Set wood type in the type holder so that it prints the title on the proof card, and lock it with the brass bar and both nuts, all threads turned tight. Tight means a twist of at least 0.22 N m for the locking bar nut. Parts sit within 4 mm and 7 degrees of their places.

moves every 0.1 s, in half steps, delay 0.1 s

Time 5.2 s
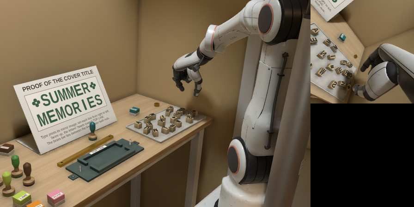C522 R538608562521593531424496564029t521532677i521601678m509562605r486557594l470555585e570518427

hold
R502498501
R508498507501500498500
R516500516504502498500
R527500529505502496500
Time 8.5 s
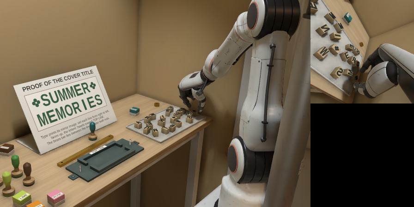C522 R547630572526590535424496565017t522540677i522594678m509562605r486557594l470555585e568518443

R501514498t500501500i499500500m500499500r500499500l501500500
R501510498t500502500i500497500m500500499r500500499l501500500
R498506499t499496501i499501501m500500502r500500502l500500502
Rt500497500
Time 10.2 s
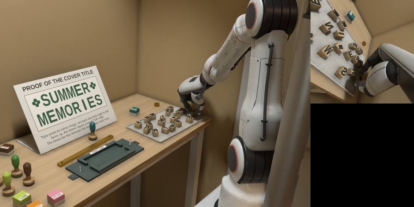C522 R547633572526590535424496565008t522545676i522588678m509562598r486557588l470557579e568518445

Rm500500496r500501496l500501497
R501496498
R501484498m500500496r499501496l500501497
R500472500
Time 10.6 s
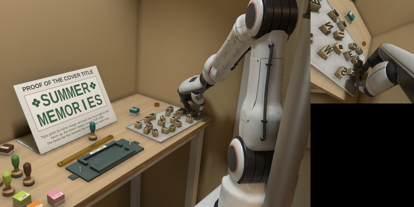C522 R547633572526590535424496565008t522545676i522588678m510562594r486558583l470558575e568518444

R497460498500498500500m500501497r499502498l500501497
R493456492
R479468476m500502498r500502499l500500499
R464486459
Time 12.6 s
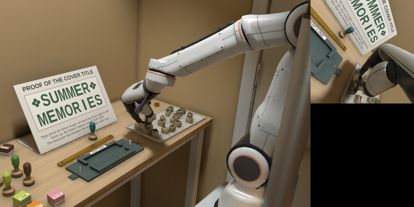C522 R490623512525589538422495562009t522546676i522588678m510564589r486560580l469559572e583519426

R425504418496498500500
R437506432
R453508450496498500500
R473510471
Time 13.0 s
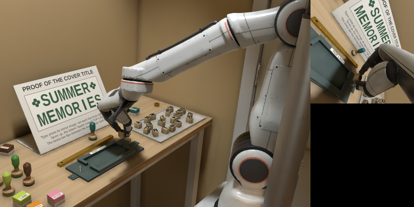C522 R474624495524589538421495561009t522546676i522588678m510564589r486560580l469559572e576518431

R490510490
hold
hold
hold
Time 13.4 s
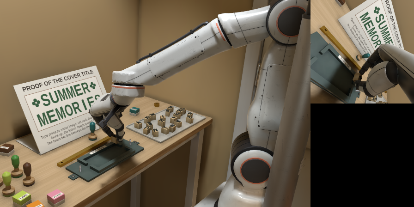C522 R471625493524590537421496561009t522546676i522588678m510564589r486560580l469559572e574518431

hold
hold
R503500499
R504500500
R503500502
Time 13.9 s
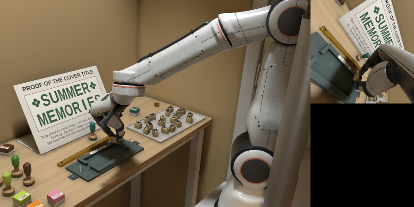C522 R471626493524590537421496561009t522546676i522588678m510564589r486560580l469559572e574518431

hold
hold
hold
R501502503502500501500
R501506505504500500500
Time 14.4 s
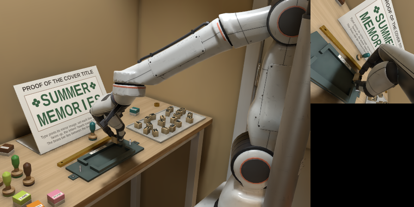C522 R472626493524590537421496561009t522546676i522588678m510564589r486560580l469559572e574518431

R501512505504500500500
R501516503
R502518501
R502516501
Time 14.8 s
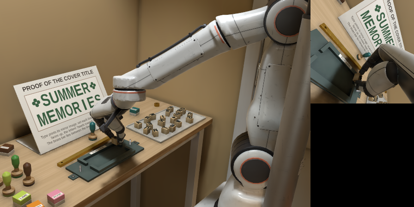C522 R472629494524589539421495561009t522546676i522588678m510564589r486560580l469559572e572518432

R502510501
R501506503
R502504504
R501504505
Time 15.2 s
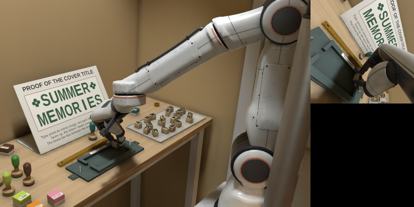C522 R472631494524589539421495561009t522546676i522588678m510564589r486560580l469559572e571518432

hold
Rt501507499i501492498r500501499
Rt500503499i500497499
R502500501t500499500i500501500r500499500
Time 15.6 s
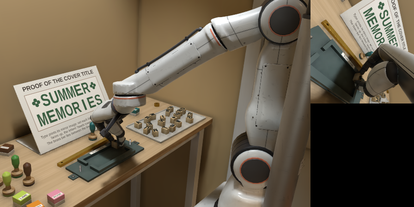C522 R472632495524589539421495561009t522545676i522588679m510564589r486561580l469559572e570518432

Ri500502500r500499500
Rt500498500i500502500
Rt500498500i500502500
Rt500496500i499504500
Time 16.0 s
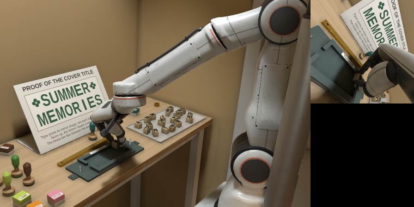C522 R472632495524589539421494561013t521543677i522590679m510564589r486560580l469559572e570518432

Rt500497500m500498504r500499502l501498503
Rm500499506r500499505l500498505
Rm499499511r500499505l501498508
Ri500499499m499499509r500498509l501498507
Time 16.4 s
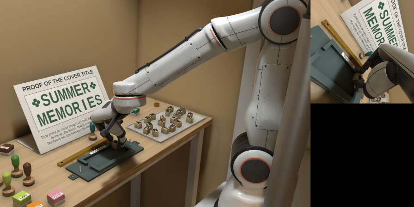C522 R472632495524589539421494561017t521540677i521594679m510563593r486559583l469557576e570518432

Rm499501506l501500504
Rm500500503r500499506l500500502
Rm500500503l500500503
Rm500500503r500500503
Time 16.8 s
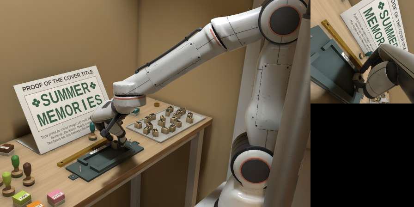C522 R472632495524589539421494561017t521540677i522594678m509562602r486557592l469556582e570518432

R502496501m500500503
R502488501m500500503l501499501
R503478499
R501468498
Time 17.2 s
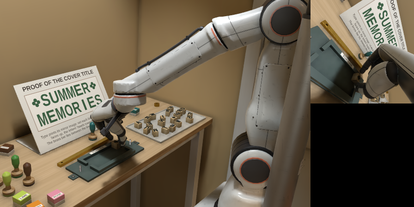C522 R472629495523589539421494561017t521540677i522594678m509561605r486557594l470555585e572518432

R503464502t500496500i500503500
R512474511496506502500t500492500i500507500
R526486524492512507500i500507500
R546496540487522511500
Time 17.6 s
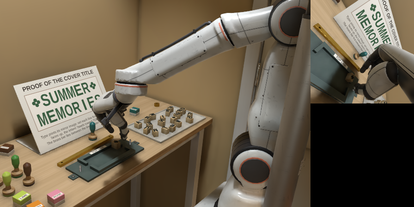C522 R474624497523591535424494564026t521533677i522599678m509562606r486557594l470555585e576518430

R563496555484530516500
R575496566481536521500
R582496570480540523500
R583496568482540524500
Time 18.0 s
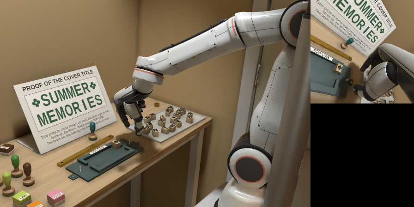C522 R490624509515598516444495583028t521532677i522601678m509562606r486557594l470555585e582519424

R582498565485540526500
R571504557490534522500
R554512542496526516500
R534514526500516509500
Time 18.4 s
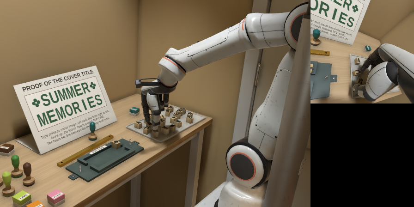C522 R504625520500600504467496594028t521532677i522601678m509562606r486557594l470555585e582520418

R517514510501508503500
R506510501
hold
hold
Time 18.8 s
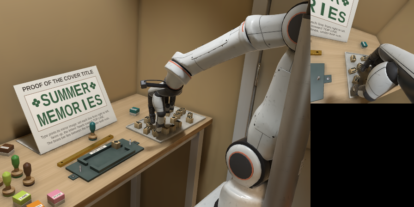C522 R506628522498600504470496595028t521532677i522601678m509562606r486557594l470555585e582520418

R504506505t500504500i499498500
R505512507t500506500i499496500
R506520506i500496500
R503522502t500505500i500495500
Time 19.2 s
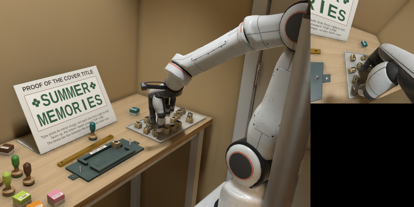C522 R507630523499600504470496595022t521537677i521598678m509562606r486557594l470555585e580519419

R502518501i500495500
R502512501
R502506501t500502499m500500499r500500499
Rt500501500i500498500m499500500r499500500
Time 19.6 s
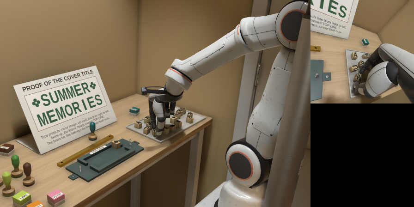C522 R507633523499600504470496595016t521540676i521594678m509562606r486557594l470555585e579519421

Rt500502499i500497499m500500499r500500499
Rt500500501i500498500m500500501r500500501
Rt500503500i500496500
hold
Rt500504500i500496500
Rt500504500i500495500
